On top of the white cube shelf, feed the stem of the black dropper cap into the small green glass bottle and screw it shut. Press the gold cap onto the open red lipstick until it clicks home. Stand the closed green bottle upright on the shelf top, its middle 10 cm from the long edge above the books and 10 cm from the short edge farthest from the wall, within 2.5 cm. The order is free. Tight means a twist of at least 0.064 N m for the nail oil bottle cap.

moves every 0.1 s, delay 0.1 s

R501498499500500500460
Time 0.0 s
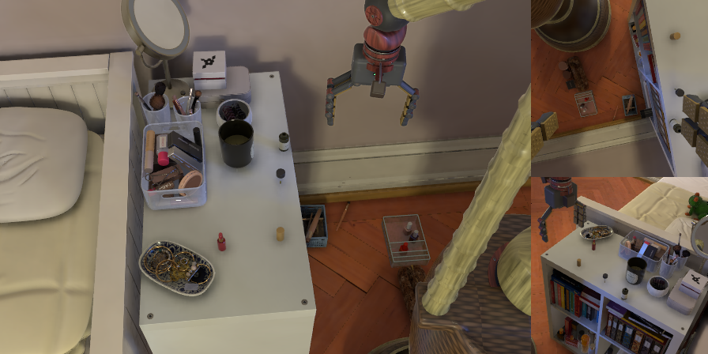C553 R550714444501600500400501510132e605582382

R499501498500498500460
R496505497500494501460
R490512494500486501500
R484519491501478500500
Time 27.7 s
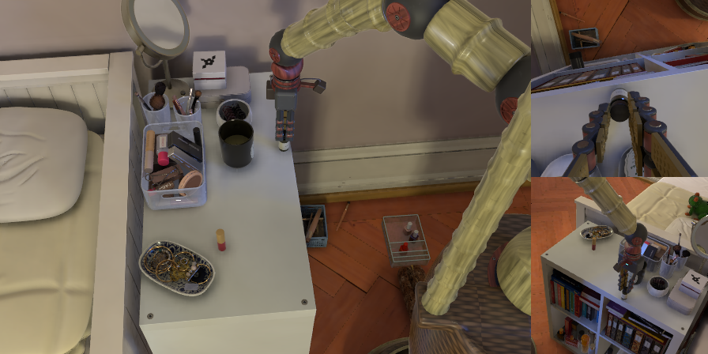C553 R511778495500600500487500401020e560638436

R504511495499555500500
R505511494498556500500
R505512494499556500500
R505512494499555500500
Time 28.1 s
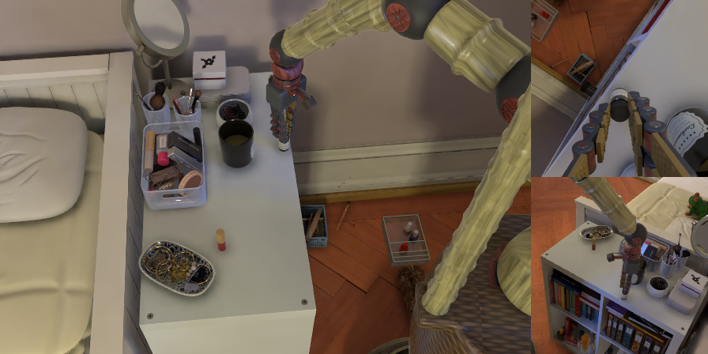C553 R511778495500600501421500439020e560638436

R505513494499555500500
R505513494498556501500
R505514494499556501500
R505514494499555500500
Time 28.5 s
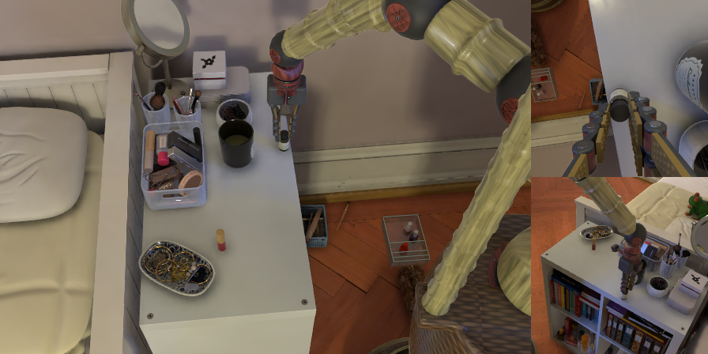C553 R511778495500600501401499512020e560638436

R505514494499555500500
R505514494499556500500
R505514494499556500500
R505515494499556500500
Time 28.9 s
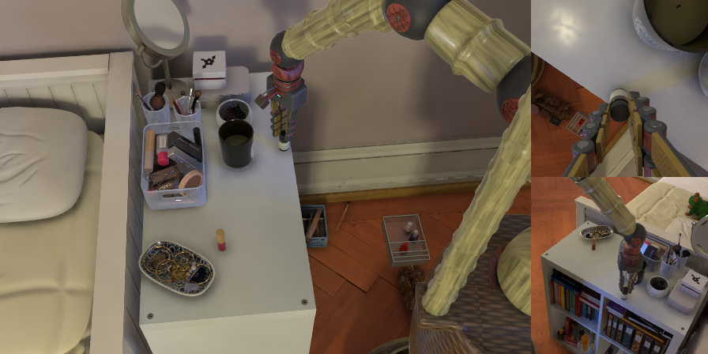C553 R511778495500600501437499578020e560638435

R505516493499556501500
R505516493499556500500
R505517493499554500500
R504518493499549500500
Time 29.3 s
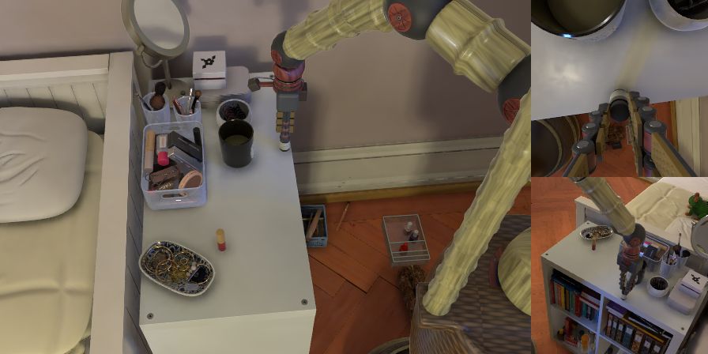C553 R511778495499600501510499599021e560638435

R505519493499541500500
R505519493499525499500
R505519494499511499500
hold
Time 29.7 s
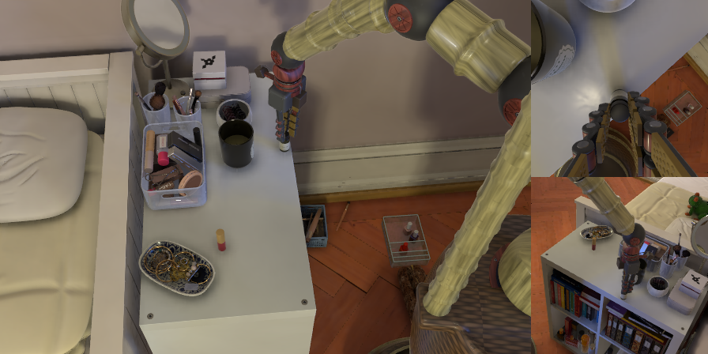C553 R511778494499600502561499580020e560638435

hold
R504513495
R503507497
R502497498
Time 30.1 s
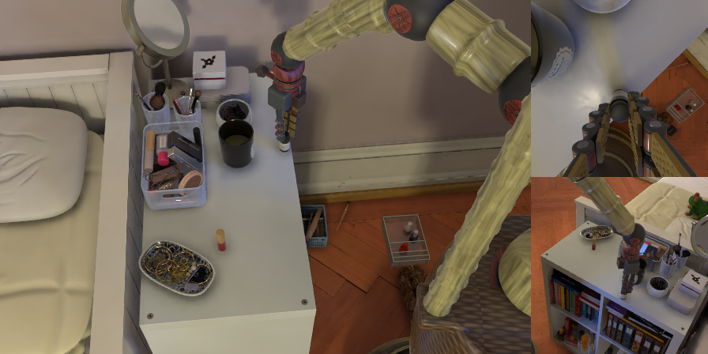C553 R511778494499600501562500578020e560638435

R501487498
R500480492500499499500
R499477483500497500500
R499485468500495500500
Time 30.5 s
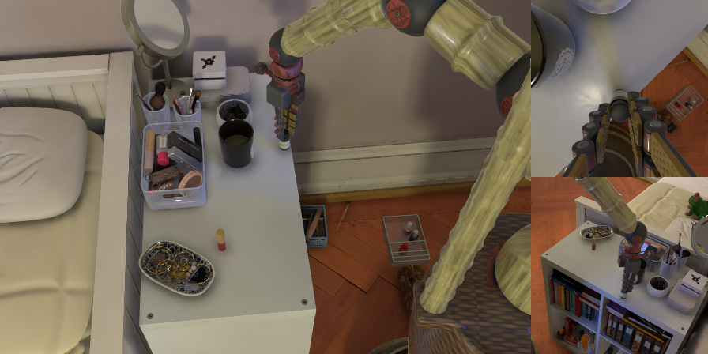C553 R511775494500600501562499578020e561634434

R496493458500493500500
R495498451500492500500
R494499450500491500500
R495499449499491500500
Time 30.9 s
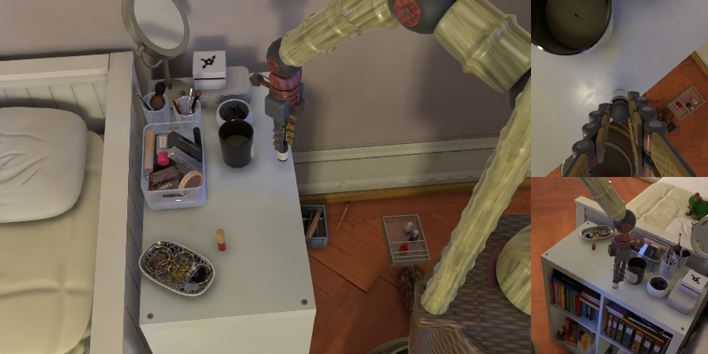C553 R509772478500600501555499583020e560627425

R495498450499491500500
R496498449499491500500
R495498449499491500500
R495499449499491500500
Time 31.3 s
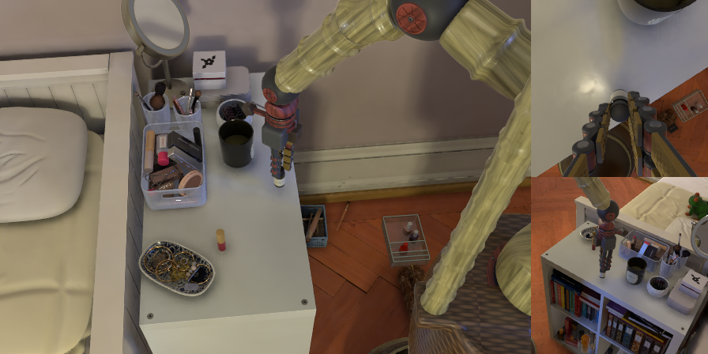C553 R507772458500600501544499590020e558621415

R494498450500491500500
R495498449500492500500
R495498449499492500500
R495498449499491500500
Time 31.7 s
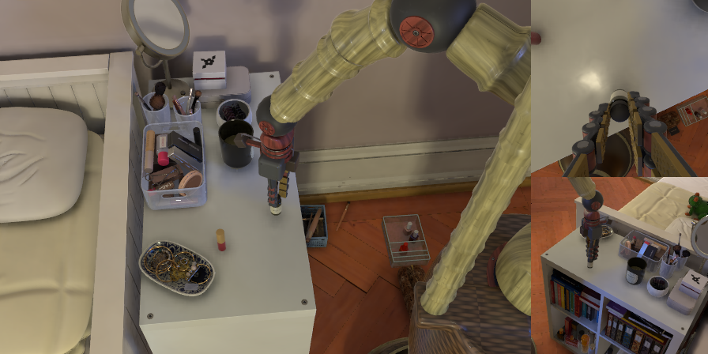C553 R504772437500600502532498595020e555618403

R495499449499491500500
R495499449499491500500
R495499450499492500500
R495499455499493501500
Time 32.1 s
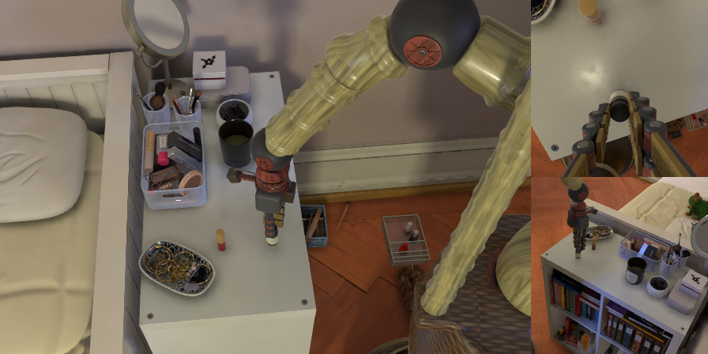C553 R502772416500600501520499598020e553615392

R496501463499494501500
R499508476499496500500
R500514489
R501514497
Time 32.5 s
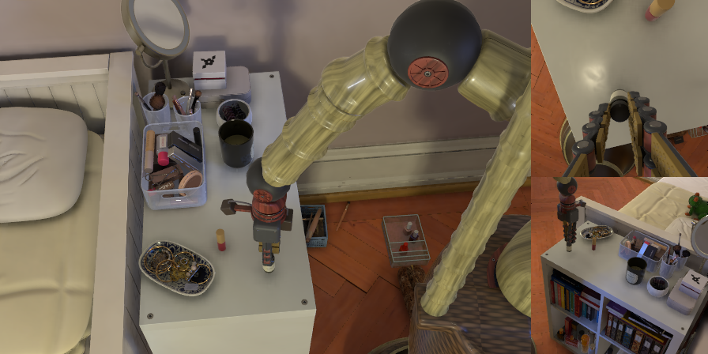C553 R500774401500600501511499599020e551615384

R501509499
hold
R501499499
hold
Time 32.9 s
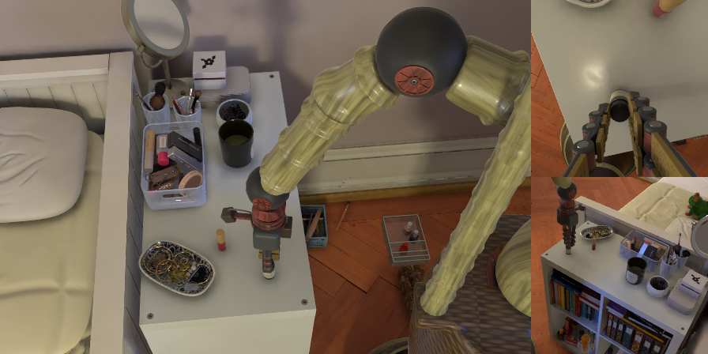C553 R500779401500600500511500599020e549618385

hold
R500499499500499500510
R500499499500499500506
hold
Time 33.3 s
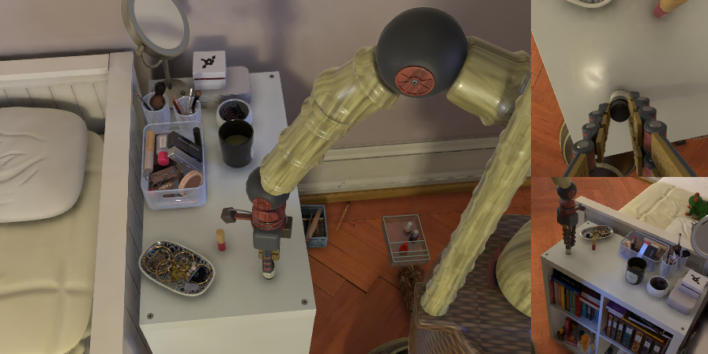C553 R500779401500600500510500599020e549618385

R501498499
R501498499501500500507
hold
hold
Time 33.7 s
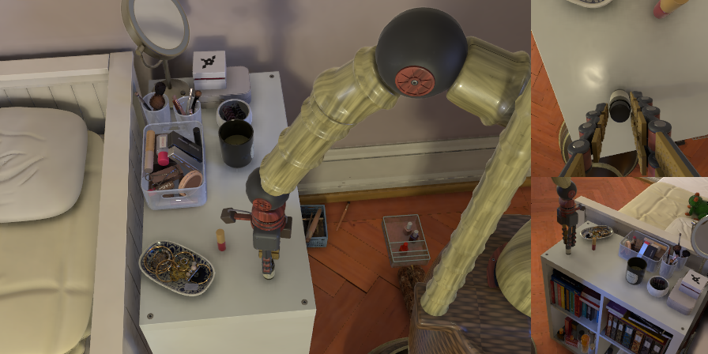C553 R500778401500600501510499599027e549618385

hold
hold
hold
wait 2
R501493499500500501528
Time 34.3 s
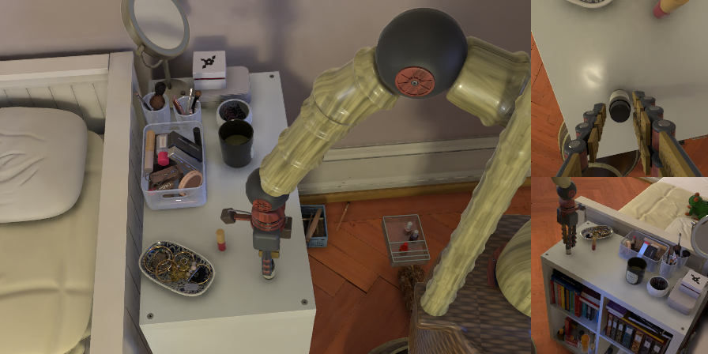C553 R500778401500600501510499599032e549618385

R501485499
R501473499
R501464499
R500458499
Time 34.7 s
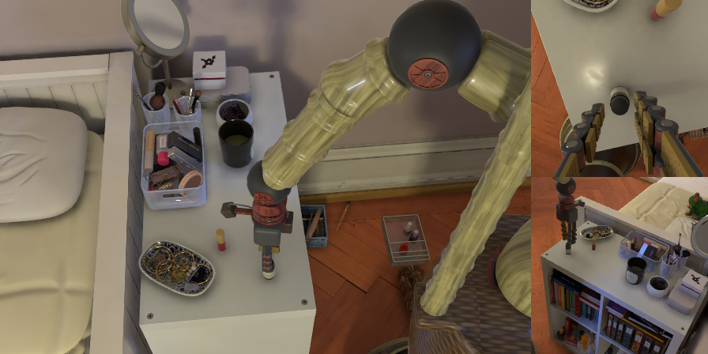C553 R500771400499600501510499599039e552614384

R501460499
R500469499
R500480499
R501490499
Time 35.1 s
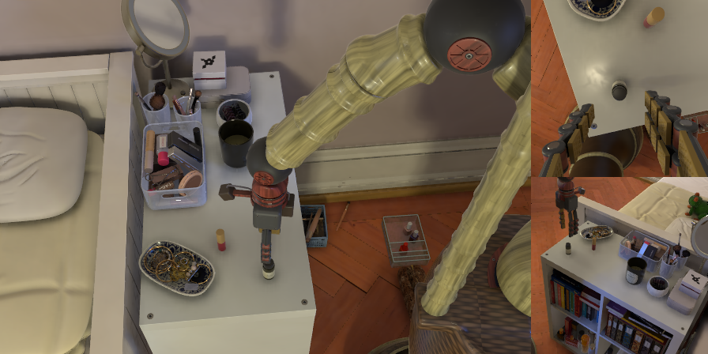C553 R500757400499600501510499599060e560605381

hold
hold
hold
hold
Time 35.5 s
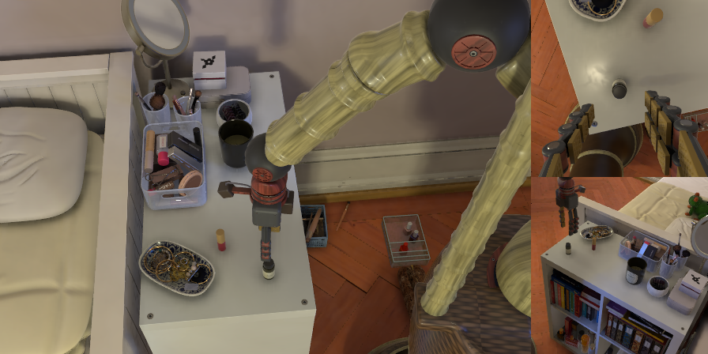C553 R500756401499600501510499599060e561604381

hold
hold
hold
hold
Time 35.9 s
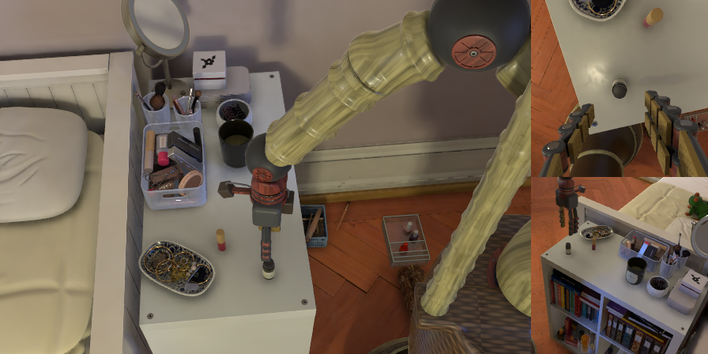C553 R500756400499600501510499599060e561604381

hold
hold
hold
hold
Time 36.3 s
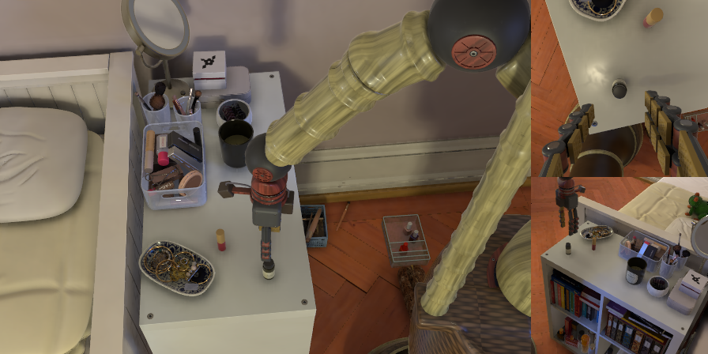C553 R500756401499600501510499599060e561604381

done
